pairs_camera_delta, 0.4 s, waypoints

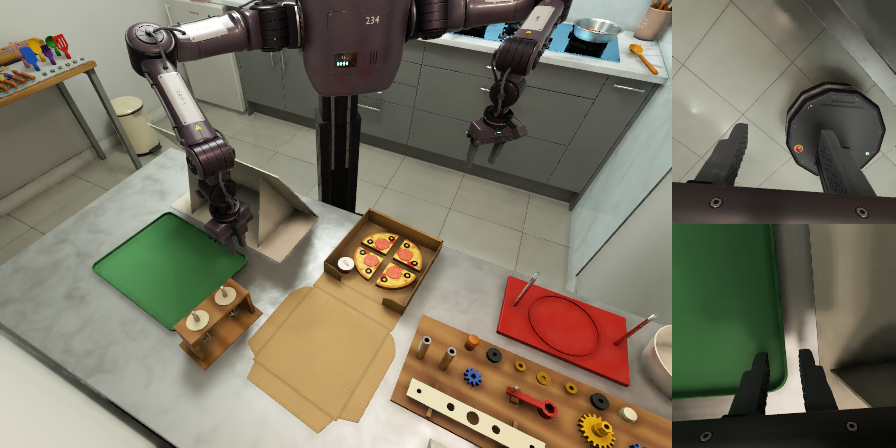R -259 60 919, -1 68 74, 55 -61 57, 24. L 408 -178 985, -1 68 73, -98 14 -14, 60. Base. Camera 750, 0 -68 -73

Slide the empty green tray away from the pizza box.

R: position x=+0 y=+12 z=+12 rotation rx=-0.4 ry=+0.0 rz=+0.0 grip=-8 | L: position x=+0 y=+1 z=+0 | base forward=+0 left=+0 turn_left=+0.0
